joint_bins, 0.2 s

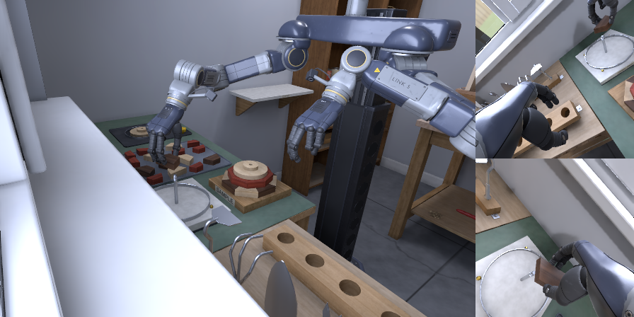R joints 24 74 -72 69 55 -66 22, 648 -89 173, -1 0 -100, 94 34 -1, 34, tips 16 22 124, 24 71 125, 7 71 125, -10 43 56, -22 42 51. L joints 60 77 -74 130 56 -94 61, 409 188 233, 0 0 -100, -100 0 0, 52, tips 15 -14 124, 24 -80 125, 7 -80 125, -10 -40 66, -22 -39 60. Torso joints 568. Base. Camera 963 642 533, -55 -72 -42, -81 59 4

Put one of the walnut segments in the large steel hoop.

101 133 128 96 104 126 170 49 128 128 128 128 128 128 128 128 128 128 128 128 128 128 128 128 128 128 128 128 128 128 137 128 128 128 128 128 128 128 128 128 128 128 128 128 128 128 128 128 128 128
